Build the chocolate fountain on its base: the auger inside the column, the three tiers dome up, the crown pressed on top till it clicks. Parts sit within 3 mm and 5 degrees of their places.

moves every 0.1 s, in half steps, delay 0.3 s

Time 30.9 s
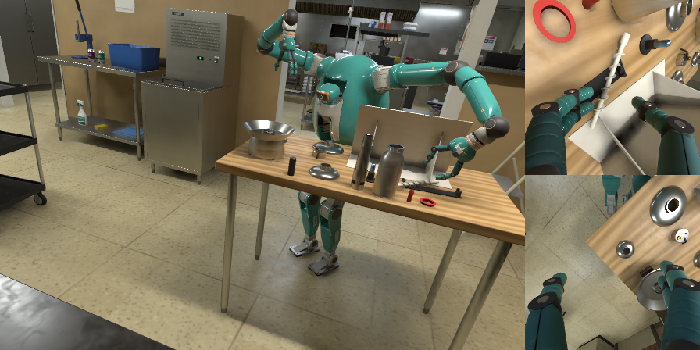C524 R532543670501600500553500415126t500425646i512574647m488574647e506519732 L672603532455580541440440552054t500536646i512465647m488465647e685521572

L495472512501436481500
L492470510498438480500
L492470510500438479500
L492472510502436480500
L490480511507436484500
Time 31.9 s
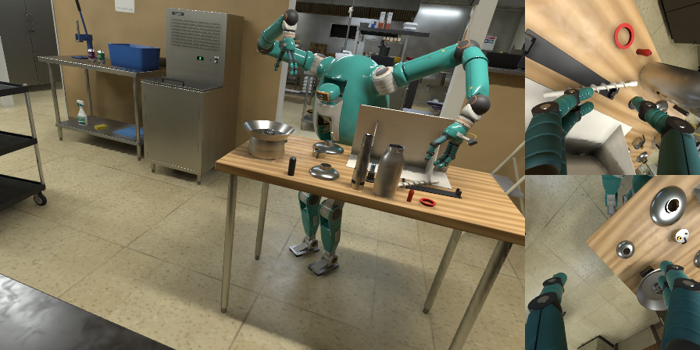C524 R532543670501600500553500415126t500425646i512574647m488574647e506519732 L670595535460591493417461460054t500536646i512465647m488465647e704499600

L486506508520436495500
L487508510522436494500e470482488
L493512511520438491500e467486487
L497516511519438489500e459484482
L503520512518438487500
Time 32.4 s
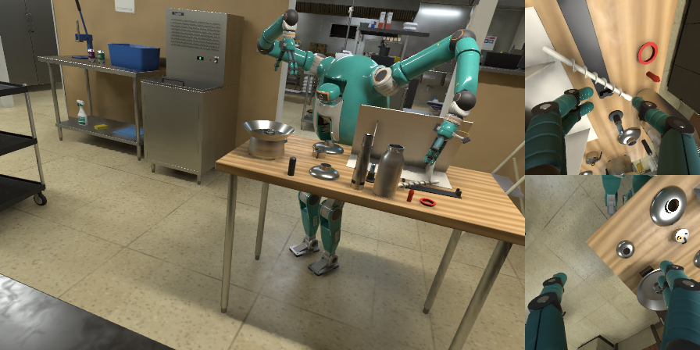C524 R532543670501600500553500415126t500425646i512574647m488574647e506519732 L666596537472595490454477415054t500536646i512465647m488465647e695491598

L503520512518438487500
L502532511517442485500
L496548505514450485500
L491554501510466485500
L491548496505480488500
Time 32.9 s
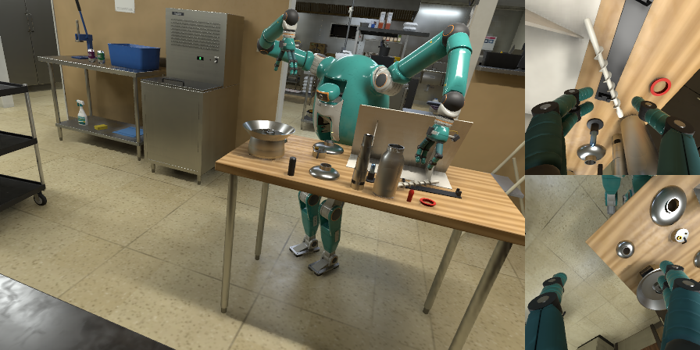C524 R532543670501600500553500415126t500425646i512574647m488574647e506519732 L666601540487599494508495400054t500536646i512465647m488465647e684488593

L494532497
L497514499501498497500
hold
hold
hold
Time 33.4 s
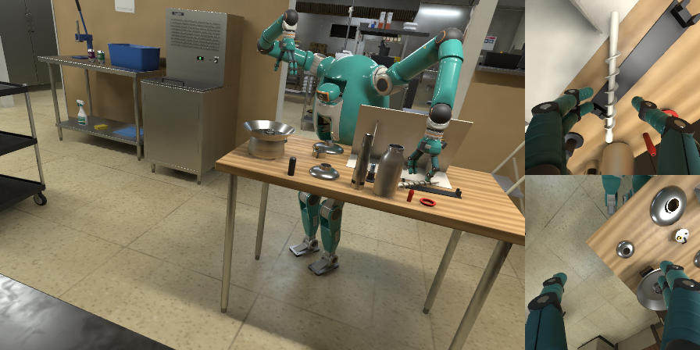C524 R532543670501600500553500415126t500425646i512574647m488574647e506519732 L665613541500600500535500406054t500536646i512465647m488465647e676493583

L498516501t500495500i500505500m500505500
L498532501
L498538501t500495500i500505500m500505500
L499534498t500494500i500505500m500505500
L499520498t500494500i500506500m500505500
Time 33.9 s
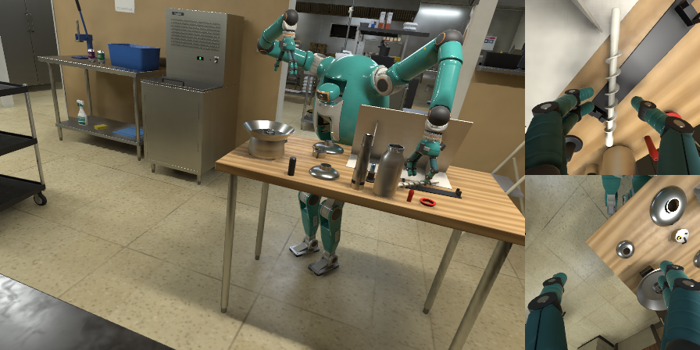C524 R532543670501600500553499415126t500425646i512574647m488574647e506519732 L664616541500600500535500406050t500534646i512467647m488467647e676495582

Lt500494500i500506500m500505500
Lt500494500i500506500m500505500
Lt500494500i500506500m500505500
Lt500494500i500506500m500505500
Lt500494500i500506500m500505500
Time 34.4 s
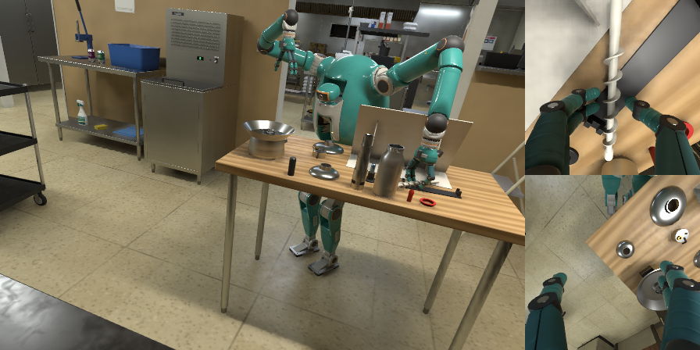C524 R532543670501600500553500415126t500425646i512574647m488574647e506519732 L664621541500600500535500406033t500525646i512475647m488474647e676500579

Lt500494500i500506500m500505500
Lt500494500i500506500m500505500
Lt500494500i500506500m500505500
Lt500494500i500506500m500505500
Lt500494500i500506500m500505500
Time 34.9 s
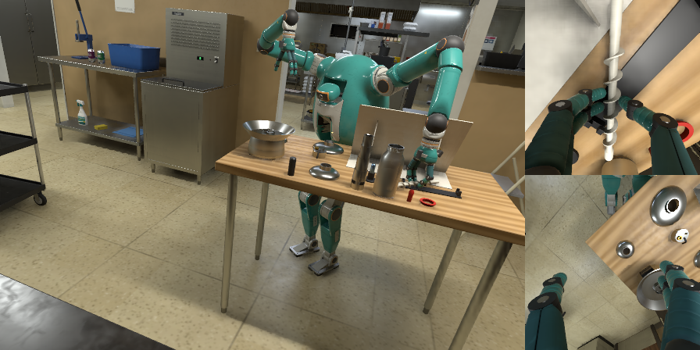C524 R532543670501600500553500415126t500425646i512574647m488574647e506519732 L664621541500600500535500406016t500516646i512484647m488482647e676500579

Lt500500499i500501499m500505500
Lt500497499i500504499m500501500
Lt500492496i500507497m500504498
Lt500486494i500510496m500507497
Lt500484493i500512495m500509496
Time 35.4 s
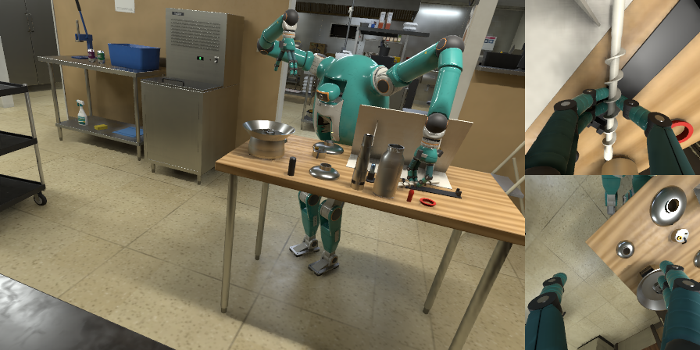C524 R532543670501600500553499415126t500425646i512574647m488574647e506519732 L664621541500600500535500406009t500513646i512487648m488487647e676499579

Lm500509496
L500498500t500486494i500512495
L500486500
L501472497
L500458496
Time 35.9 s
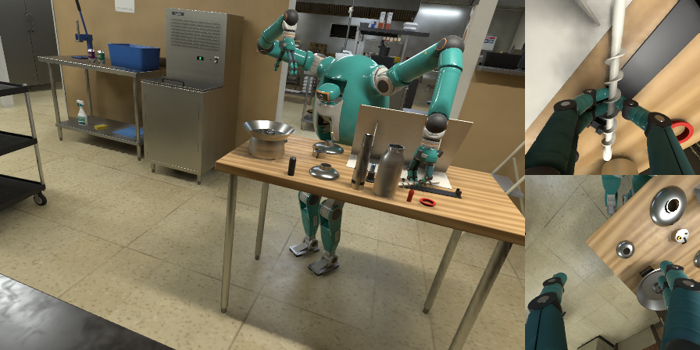C524 R532543670501600500553500415126t500425646i512574647m488574647e506519732 L664621541500600500535500406006t500511646i512488647m488487646e676500579

L499450491
L502446487
L501446486
L500454488
L500466493
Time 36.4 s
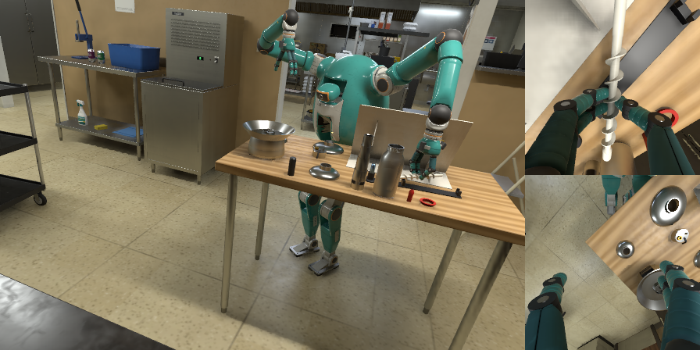C524 R532543670501600500553500415126t500425646i512574647m488574647e506519732 L664610539500600500535500406006t500511646i512488647m488487646e675492584

L501482495
hold
hold
hold
L497490499502510499500
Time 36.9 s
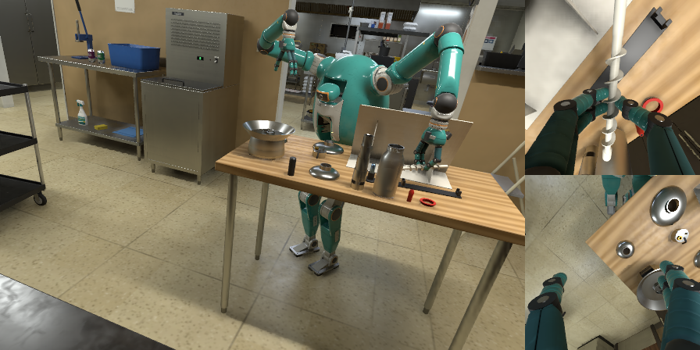C524 R532543670501600500553499415126t500425646i512574647m488574647e506519732 L664602537500600500535500406006t500511646i512488647m488487646e675489587

L494478497502522496500
L490462494501536495500
L489452493502548492500
L486444492504556491500
L485440490506560490500
L485440490506562490500e514494513
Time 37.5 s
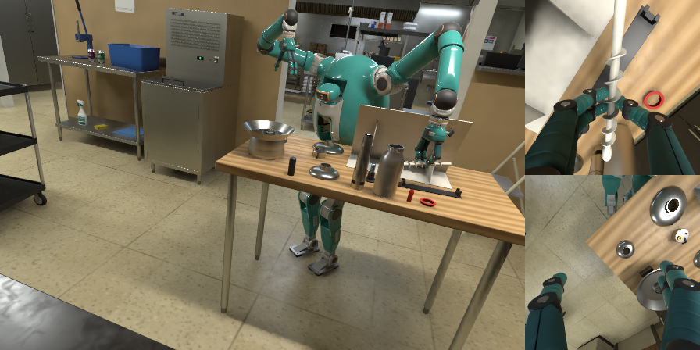C524 R532543670501600500553500415126t500425646i512574647m488574647e506519732 L663598536503600501520500402006t500511646i512488647m488487646e675487588

L485440490504562491500e526500513
L486440492502562492500e534504515
L487442494499562494500e531500517
L487446494495562499500e537500520
L485448495492562502500e546506524
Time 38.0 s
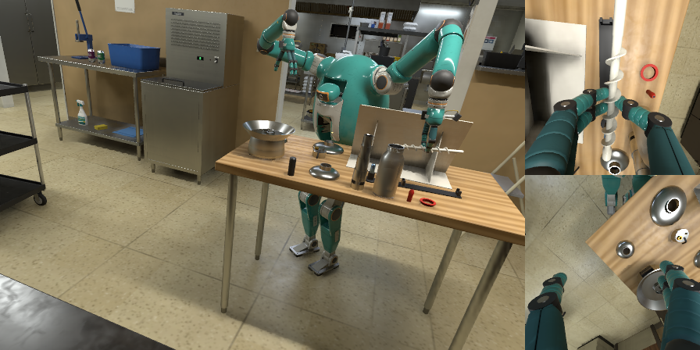C524 R532543670501600500553499415126t500425646i512574647m488574647e506519732 L659582534512599501465505406006t500511646i512488647m488487646e678485592

L485452495490560503500e545510522
L487454494490560503500e537506524
L487448494490562506500e541512522
L487450494491562505500e539516519
L484452493490560503500e531514517
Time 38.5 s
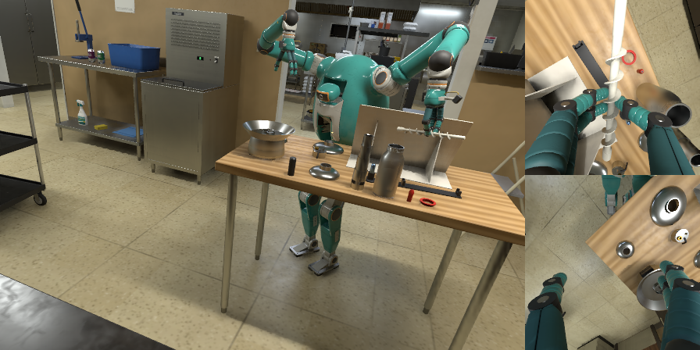C524 R532544670501600500553499415126t500425646i512574647m488574647e506519732 L656567532511599489419502441006t500511646i512488647m488487646e688486598

L477452497489560504500
L454458508490560506500
L429464521489562509500
L405470532490562511500
L391472540488560512500
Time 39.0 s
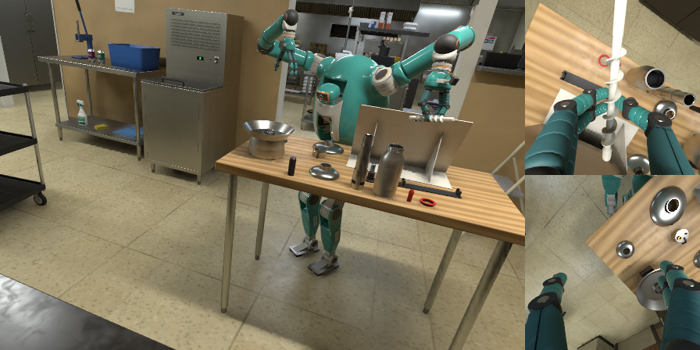C524 R532543670501600500553499415126t500425646i512574647m488574647e506519732 L651554530497597478400495494006t500511646i512488647m488487646e697489603

L385474542488560512500
L384476543490558511500
L383478545488552512500
L382480548486540513500
L382486553482514513500
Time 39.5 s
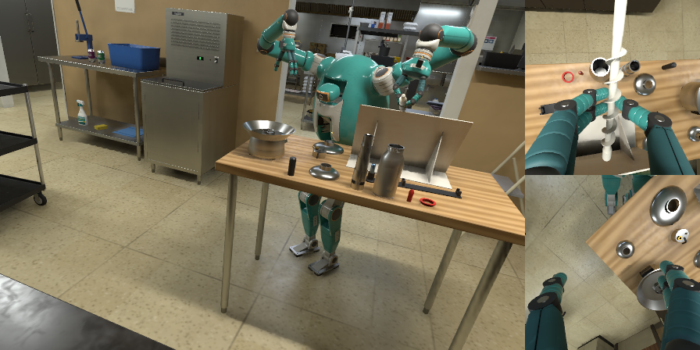C524 R532543670501600500553500415126t500425646i512574647m488574647e506519732 L625545538474594476414489550006t500511646i512488647m488487646e699494599

L384496556480492514500
L399502552482484513500
L412502544484482512500m500510496e406604399
Re500500500 L417498540484480512500e383592415
L403494548480478514500e349572433
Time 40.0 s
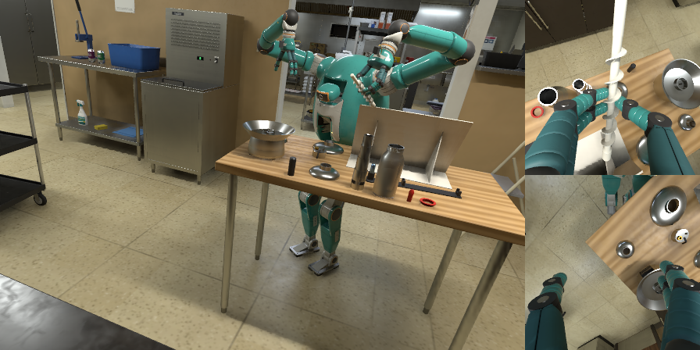C524 R532543670501600500553500415126t500425646i512574647m488574647e506519732 L593541552459586470430491571006t500511646i512488647m488487646e689503583

L393498555479476515500e328554455
L387504561475476517500e332518482
L385510565472480519500e343484509
L391522571465490523500e365470523
L400540575460502526500e382472532
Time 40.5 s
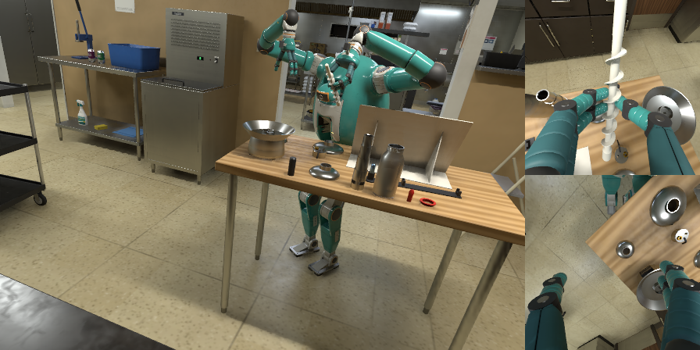C524 R532543670501600500553500415126t500425646i512574647m488574647e506519732 L568541563457575449419493558006t500511646i512488647m488487646e654525563

L406550576453510527500e385476542
L407558575453514527500e380480556
L412556575453516527500e376480573
L416554570455516526500e376484589
L434552553463512519500e398492587
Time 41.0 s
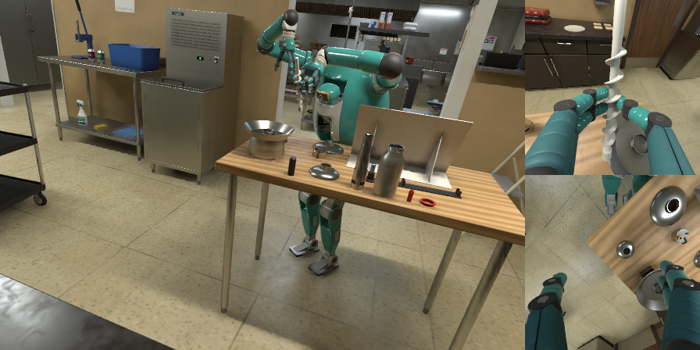C524 R532543670501600500553500415126t500425646i512574647m488574647e506519732 L536549584446537425418494556006t500511646i512488647m488487646e610518573

L456548535476508514500e427498573
L478546518488504507500e454502552
L493546504e470506532
L499526498e487500517
hold
